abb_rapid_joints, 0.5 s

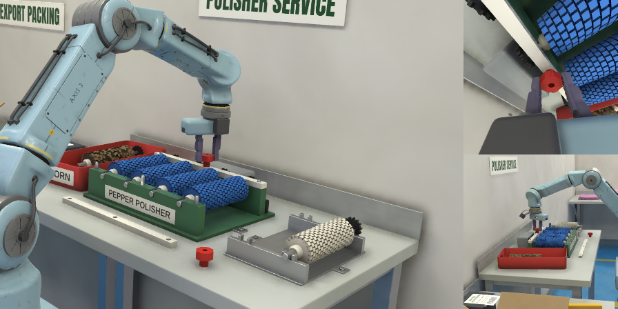R joints -17 36 -17 78 -12 80 89, 637 67 99, 1 1 -100, -92 39 -1, 30. Torso joints 428. Camera -361 -811 404, 75 62 -22, 65 -76 7
MoveAbsJ [-16.5,36.0,-16.9,77.6,-11.6,79.6,88.7], vmax, fine, tool0;
g_MoveTo 30.1;
Set_torso [427.9];

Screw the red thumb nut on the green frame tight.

MoveAbsJ [-20.3,36.3,-24.1,79.0,-7.0,79.7,111.4], vmax, fine, tool0;
g_MoveTo 1.4;
